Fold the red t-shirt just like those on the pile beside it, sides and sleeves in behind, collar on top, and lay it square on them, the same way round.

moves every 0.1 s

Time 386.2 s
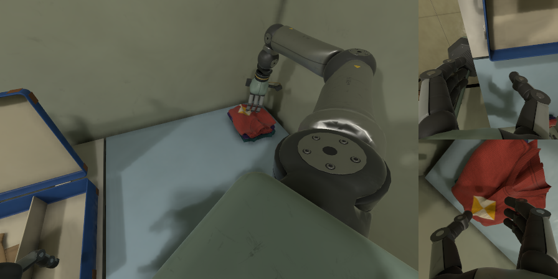C549 R550634424494599511482510402059t500461645i523538647m500537647r477537646e582554349 L412622251507600507482494598079t500550645i523453646m500453646r477453647e374523185 E451549

R503501491499515502500
R503501491499514502500
R504501490499515502500
R504502490500515502500
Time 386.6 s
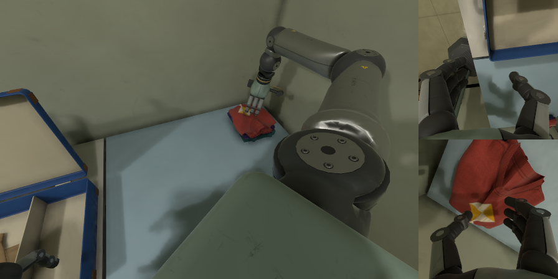C549 R552635421494599511459507409059t500461645i523538647m500537647r477537646e586553347 L412622251507600507482494598079t500550645i523453646m500453646r477453647e375523185 E451549

R504502490500515502500
R504501490499515502500
R503501491499515502500
R503501491499514502500
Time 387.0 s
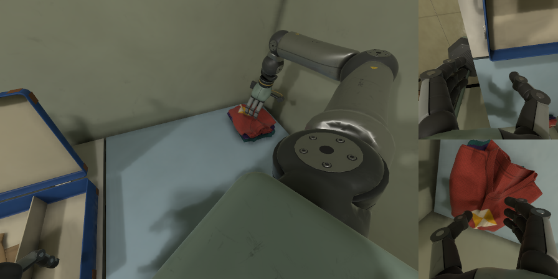C549 R553636417494599511439505421059t500461645i523538647m500537647r477537646e589552344 L412622251507600507482494598079t500550645i523453646m500453646r477453647e375523185 E451549

R504501491499514502500
R504501491500514502500
R504501491500514502500
R503501491499513502500
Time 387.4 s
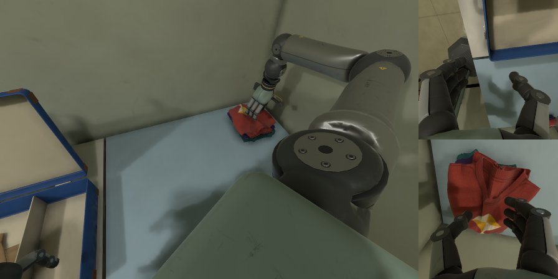C549 R555637414493599512423502436059t500461645i523538647m500537647r477537646e593551341 L412622251507600507482494598079t500550645i523453646m500453646r477453647e374523185 E451549

R503501492499513501500
R503501493500513501500
R502501493500511502500e505502496
R503501492499511502500e504503497
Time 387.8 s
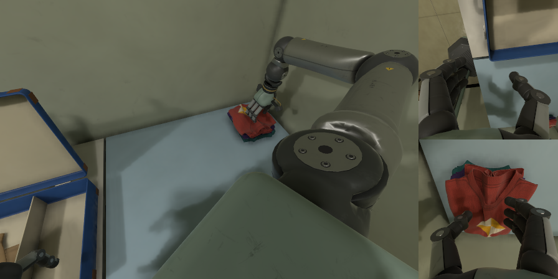C549 R556638411493599512413500451059t500461645i523538647m500537647r477537646e595550339 L412622251507600507482494598079t500550645i523453646m500453646r477453647e375523185 E451549

R503501492499511502500
R502500493500510501500
R502500494500509501500
R502501494499508501500
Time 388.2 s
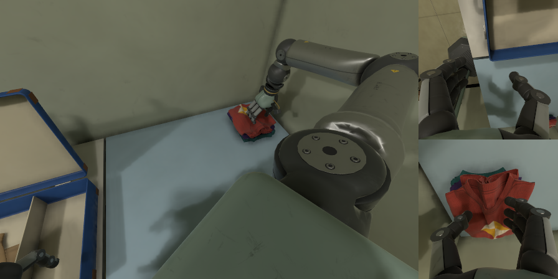C549 R557639409493599513406498466059t500461645i523538647m500537647r477537646e597551337 L411622251507600507482494598079t500550645i523453646m500453646r477453647e374523185 E451549

R502503496
R501505498499501500500
R500506498498500499500
R500507498498500499500
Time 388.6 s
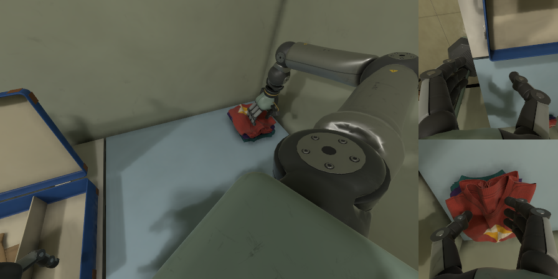C549 R557642408494599510405497470059t500461645i523538647m500537647r477537646e596551338 L411622251507600507482494598079t500550645i523453646m500453646r477453647e374523186 E451549

R500508498498500499500
R500508498497500499500
R501509498497500499500
R501509498497500499500
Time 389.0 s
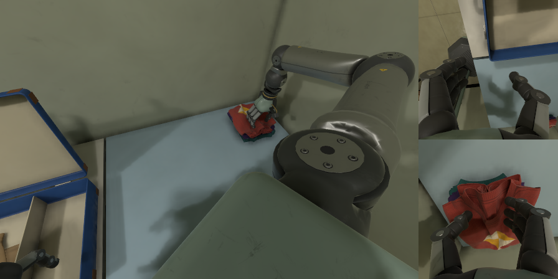C549 R558646407495600506405497470059t500461645i523538647m500537647r477537646e594552340 L412622251507600507482494598079t500550645i523453646m500453646r477453647e375523185 E451549

R500509498498500499500
R500509498498500499500
R501508498497500499500
R501508498497500499500
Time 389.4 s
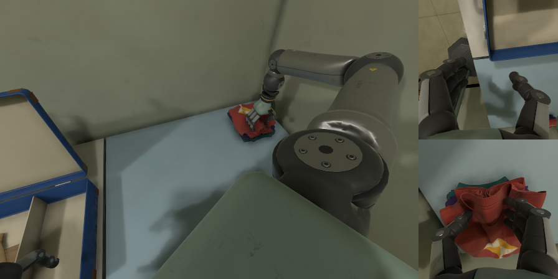C549 R558650407496600502405497470059t500461645i523538647m500537647r477537646e591553343 L412622251507600507482494598079t500550645i523453646m500453646r477453647e374523185 E451549

R501507499498500499500
R500506498499500499500
hold
R501505498m500501500
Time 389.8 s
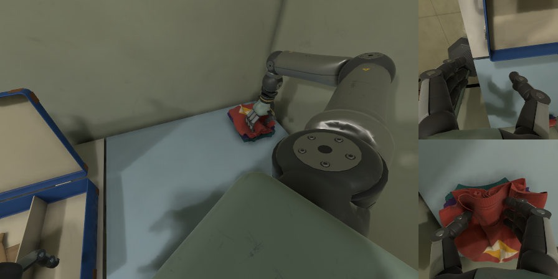C549 R558652407497600500405497470059t500460645i523537646m500537646r477537646e589554345 L412622252507600507482494598079t500550645i523453646m500453646r477453647e375523186 E451549

Rr500501501
Rt500501500
Rr500502501
hold
hold
Ri500501501m500502501
hold
Rm500502500
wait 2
R501503498
R501501498t500499500i500503501m500503500r500504501
Rt500497500i500504501m500504500r500505500
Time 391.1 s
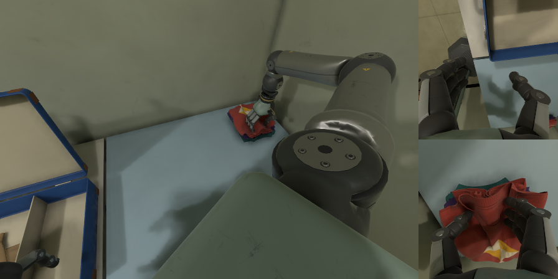C549 R558651407497600500405497470060t500461645i523538647m500539646r477538647e589554345 L412622252507600507482494598079t500550645i523453646m500453646r477453647e375523186 E451549

Rt500498500
R501502498500499499500t500494500i500506500m500506500r500508500
Rt500496500i500505500m500503500r500505500
Rt500493500i500508500m500506500r500509500
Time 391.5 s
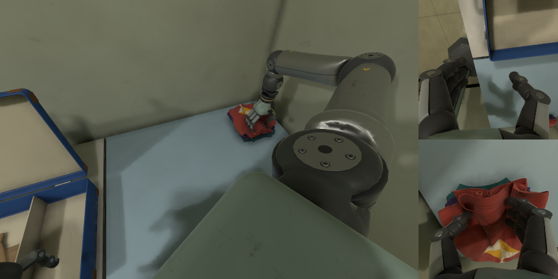C549 R558651407497600500405497470068t500458645i523540647m500543646r477541646e589554345 L412622251507600507482494598079t500550645i523453646m500453646r477453647e375523186 E451549

R500501498500499499500t500495500i500506500m500501500r500507500
Rt500492500i500510500m500503500r500510500
Rt500495500i500508500m500501500r500507500
R500501498t500492500i500511500m500503500r500510500
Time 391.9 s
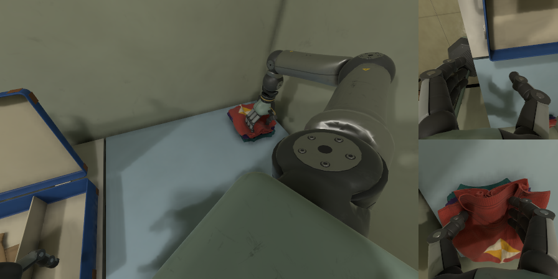C549 R558651407497600499405497469076t500452645i523545646m500546646r477546646e589554345 L411622251507600507482494598079t500550645i523453646m500453646r477453647e374523186 E451549

Rt500494500
R500501498500499499500t500492499i500512499m500505500r500512499
Rt500495499i500509499m500503500r500509499
Rt500493499i500511499m500505500r500512499
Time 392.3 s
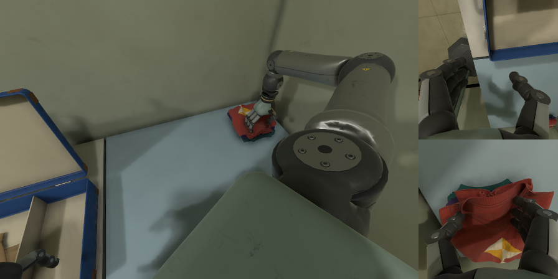C549 R559652407498600499405497469088t500446644i523553646m500551646r477552646e589554345 L411622251507600507482494598079t500550645i523453646m500453646r477453647e374523186 E451549

Rt500496500i500507500m500502500r500509500
Rt500493500i500508500m500505500r500511500
Rt500495500i500504500m500502500r500509500
R501501499501499499500t500492499i500506499m500505500r500511499
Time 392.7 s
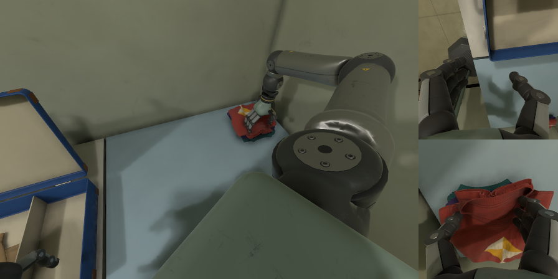C549 R559652407498600499405497469096t500442645i523560646m500556646r477556647e589554345 L411622251507600507482494598079t500550645i523453646m500453646r477453647e374523186 E451549

Rt500493499m500505500r500511498
Rt500493499i500503500
hold
Ri500499501m500501500r500509499
R499500498t500499500r500505499
Rt500505501i500496501m500498500r500499500
